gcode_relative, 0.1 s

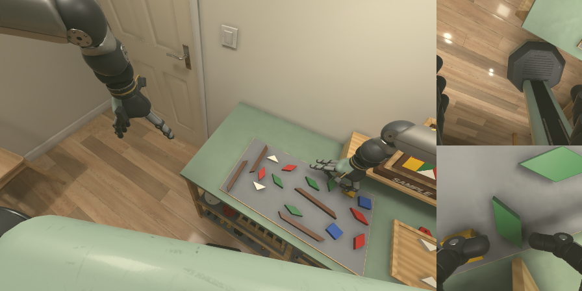R 505 -411 49, 0 0 -100, 68 73 1, 36, tips 0 -28 129, 23 100 131, 0 26 131, -23 98 133. L 426 287 321, 0 0 -100, 0 -100 0, 126, tips 0 76 145, 23 -74 147, 0 -74 147, -23 -74 147. Base. Camera 126 12 735, 57 10 -82, 17 -99 0

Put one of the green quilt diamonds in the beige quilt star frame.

T1 G91 G1 X0.8 Y-0.2 Z-7.0 A0.1 B-0.4 C0.5 S35.4
T1 M100 (middle) 0.0 -1.6 -0.2
